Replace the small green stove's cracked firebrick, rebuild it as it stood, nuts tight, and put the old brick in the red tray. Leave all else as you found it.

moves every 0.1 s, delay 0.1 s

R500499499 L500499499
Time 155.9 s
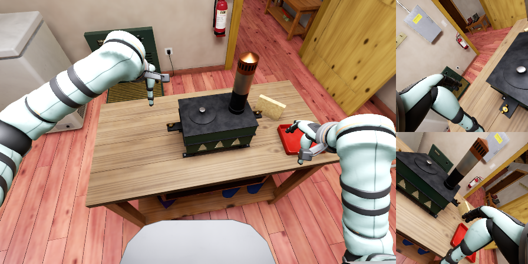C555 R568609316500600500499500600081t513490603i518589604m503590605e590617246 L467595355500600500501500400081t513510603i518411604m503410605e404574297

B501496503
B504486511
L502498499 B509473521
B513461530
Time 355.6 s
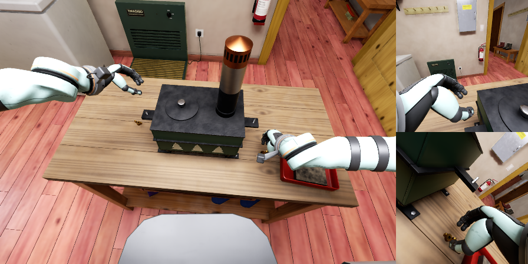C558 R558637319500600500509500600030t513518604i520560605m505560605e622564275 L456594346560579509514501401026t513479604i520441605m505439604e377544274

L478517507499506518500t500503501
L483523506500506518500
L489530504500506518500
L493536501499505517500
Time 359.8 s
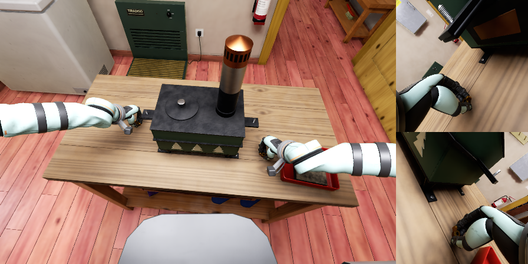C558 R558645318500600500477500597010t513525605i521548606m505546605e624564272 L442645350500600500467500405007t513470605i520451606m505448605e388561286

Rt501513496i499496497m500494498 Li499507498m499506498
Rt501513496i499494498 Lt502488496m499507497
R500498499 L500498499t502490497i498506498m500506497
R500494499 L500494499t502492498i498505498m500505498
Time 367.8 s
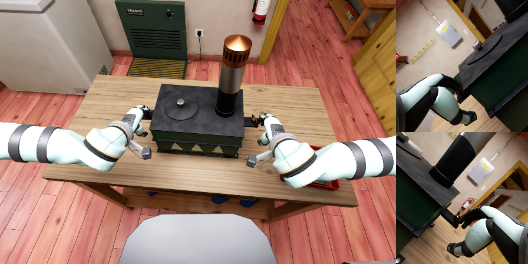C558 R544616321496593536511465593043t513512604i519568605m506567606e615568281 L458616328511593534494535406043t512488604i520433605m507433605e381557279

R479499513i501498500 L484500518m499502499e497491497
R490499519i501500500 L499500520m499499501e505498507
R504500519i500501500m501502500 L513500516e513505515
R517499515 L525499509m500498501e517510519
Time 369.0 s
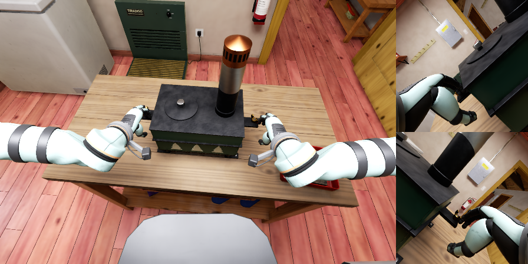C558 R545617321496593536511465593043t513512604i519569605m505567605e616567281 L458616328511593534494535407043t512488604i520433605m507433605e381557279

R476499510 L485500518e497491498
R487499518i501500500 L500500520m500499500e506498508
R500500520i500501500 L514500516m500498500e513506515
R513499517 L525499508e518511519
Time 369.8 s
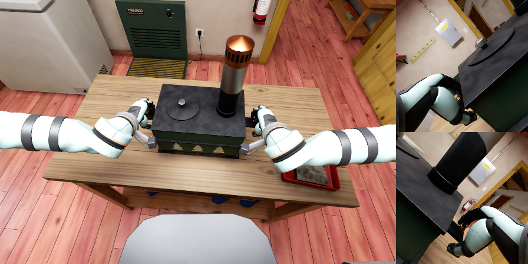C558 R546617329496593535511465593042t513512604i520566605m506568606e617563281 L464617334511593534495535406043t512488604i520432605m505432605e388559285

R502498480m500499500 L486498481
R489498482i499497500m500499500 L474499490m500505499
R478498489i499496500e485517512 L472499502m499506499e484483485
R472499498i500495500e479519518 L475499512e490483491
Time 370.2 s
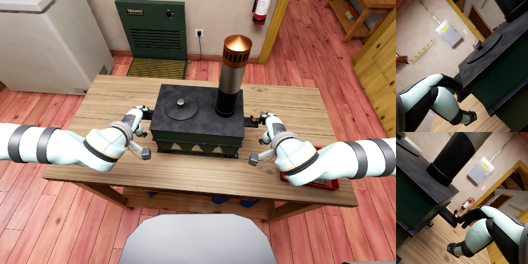C558 R548617322496593536511465593044t513512604i520570605m506567605e619565278 L459616328511593534494535406043t512488604i520433605m507432605e382559280

R474499508e479515517 L486500518e498491499
R482499516i501499500e484506514 L501500520m500499500e507499509
R495499518i500501500e494495509 L515499515e514506516
R509500518e505487501 L525499507i500497500e518512519
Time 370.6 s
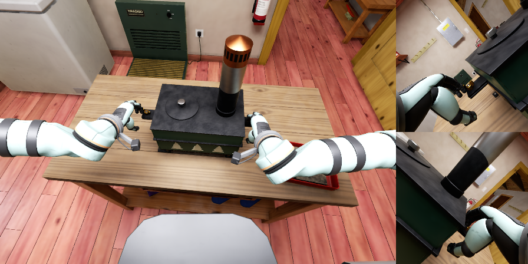C558 R539617325496593536511465593040t513512604i520565605m505565605e611571285 L454617335511593534494535406040t512488604i520436605m505435605e382554280

R520499513e514482493 L528499496m500499501e517514516
R528499503i500501500m500503501e519480486 L525498486i501498501e513513511
R527498492m500502500 L513498480e505510502
R520498484 L499498477i500501500e495503494
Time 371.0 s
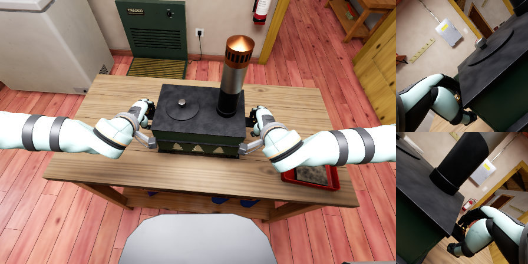C558 R545617329496593535511465593042t513512604i520566605m506567606e617564281 L464617334511593534495535406044t512488604i520432605m505432606e389559285

R507498480 L485498482
R493498480m500499500 L474499491m500505498
R482499487i500496500 L473499500m499505498
R474499495 L479499507m499504499
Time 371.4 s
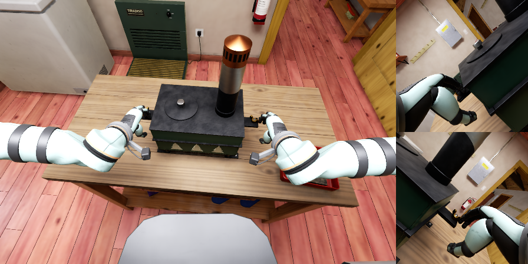C558 R548617322495593536511465593044t513512604i520570606m506568605e619564278 L459617328511593534494535406043t512488604i520433605m507432606e382558281

R474499503i500495499e479517517 L487500511m499501500
R481499509 L494499510m500499501
R490499510i500501500 L498499506
R496499509 L500499502
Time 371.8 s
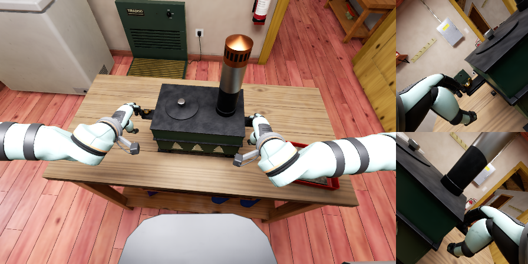C558 R539617323496593536511465593040t513512604i520564605m505565605e612571284 L453617332511593534494535406041t512488604i520435605m505435605e381554278

R499499507 Li500498500m500499500
Rm500504500
Rm500505501 Li500497500
hold
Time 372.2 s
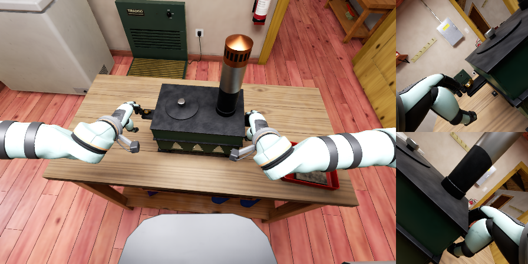C558 R538617326496593536511465593040t513512604i520566605m505564605e611571285 L453617333511593534494535406041t512488604i520435605m505434605e381554279

Rm500505501
Rm500506501 Li500496500
R502498503 L502499503
R504498507 L505499509
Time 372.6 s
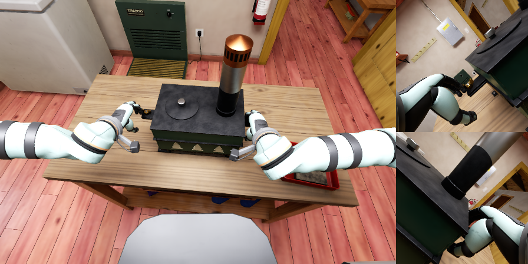C558 R538617326496593536511465593041t513512604i520566605m506565605e611571285 L453617333511593534494535406042t512488604i520434605m505433605e381555278

R506499508 L509499510e509500511
R507499507 L511498507i501496501
R507499504 L510498503
Rm499501500 L506498500
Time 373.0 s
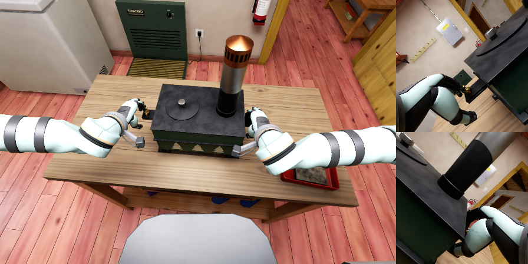C558 R540617329496593536511465593043t513512604i520566605m506569606e613568284 L457617337511593534495535406043t512488604i519433606m505433605e384556282

hold
Rm499500500 L502498498
Rm499499500 Li501500500
Rm499498500
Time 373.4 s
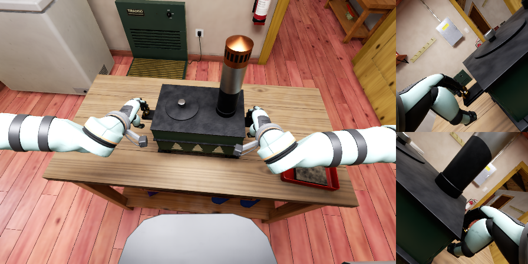C558 R541617329496593536511465593043t513512604i520566605m506570606e613568284 L457617336511593534495535406043t512488604i520431606m505433605e384556282

Rm499497499 Li502501499
hold
R508499500m499497499 L509498498i501501499
R515499500m499497500 L517498497i501501500
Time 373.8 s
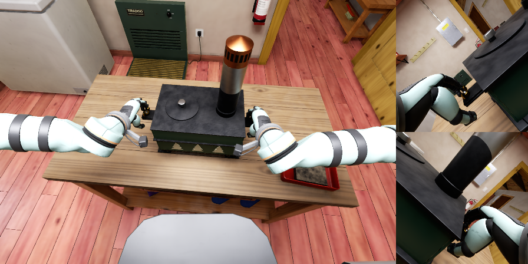C558 R541617329496593536511465593042t513512604i520566605m505568605e614567283 L458617336511593534495535406043t512488604i521432605m505433605e385556283

R517499498 L517498495i500501500
R516499496e510489493 L513498493i500502500
R510498496 L507498494
Rm500499500 Li499501500
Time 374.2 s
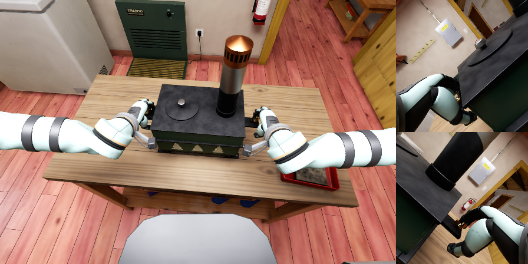C558 R547617328496593535511465593042t513512604i520567605m505567605e617564280 L463617335511593534495535406043t512488604i521433605m505432605e388559285

Rm501500500
Rm501501500 Lm501504499
R501499498 Lm501505499
R504499494 L502499493
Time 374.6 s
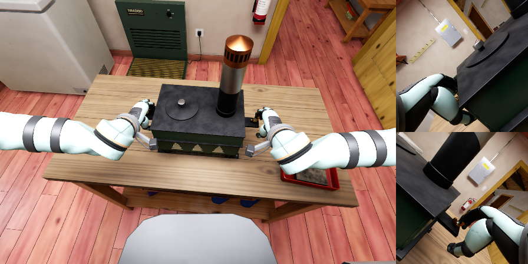C558 R548617328496593536511465593042t513512604i520567605m505566605e618563280 L464617334511593534494535406043t512488604i520434605m505431605e388559285

R508499489 L503499487m500505499
R506498487 L500498485m500507499
R501498487i499496500 L496498487m500509499e496498496
R498498490i499494500 L495498491e497495498
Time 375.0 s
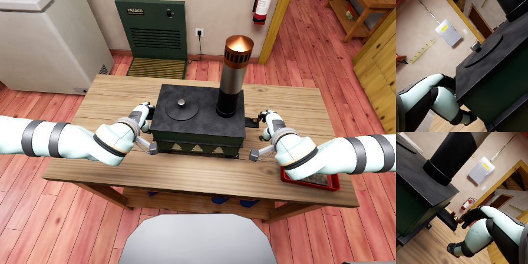C559 R549617324496593535511465593044t513512604i521571605m505567605e620563277 L464617330511593534494535406046t512488604i520434605m506427606e387560284

Lm499514497e499498499
Ri499490499 Lm498516497
Ri499489499 Lm498517496
Ri499488499 Lm498519496
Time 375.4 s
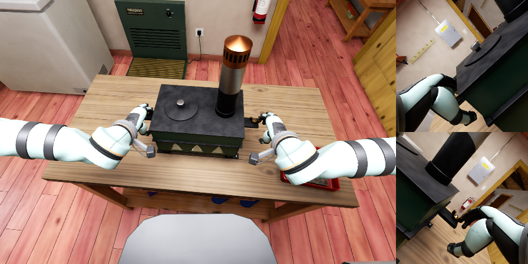C559 R549617323496593535511465593045t513512604i520572605m505567605e619564276 L463617329511593534494535406046t512488604i520434605m507425606e386559283

Ri499488499 Lm498520495
Ri499488499 Lm498521494
R498498495i499487499 Lm498522494
R494498493i499487499
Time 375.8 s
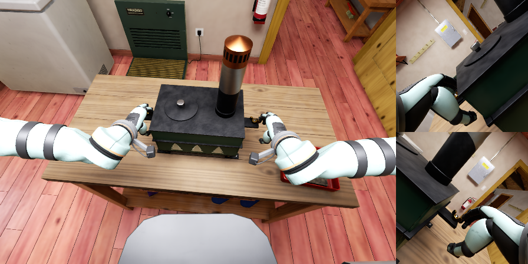C559 R549617323496593535511465593044t513512604i520570605m505567605e619564276 L463617329511593534494535406045t512488604i520434605m507427606e386559283

R491498491i499486499 Lm498522493
R489498491 Lm498523493
R488498492i501485498
R490497493i502484498 Lm498523492
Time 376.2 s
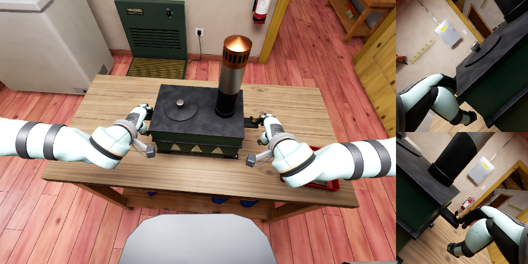C559 R546617321496593536512465593044t513512604i517571605m505567605e617567277 L463617329511594534494535406044t512488604i520434605m506429606e385559283

Ri503483498 Lm498523492
Ri503482498 Lm499524492
Lm499524492
Ri503481497
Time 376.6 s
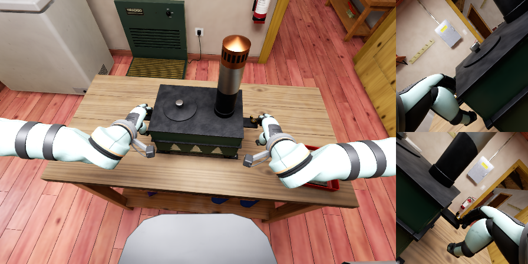C559 R546617321496593536513465593044t513512604i517570605m505567605e616567277 L462617329511593534494535406043t512488604i520434605m505431605e385559282

Ri503481497 Lm499523491
Ri503480497 Lm499523491
Ri503480497
R494498494i503480497 L497499495
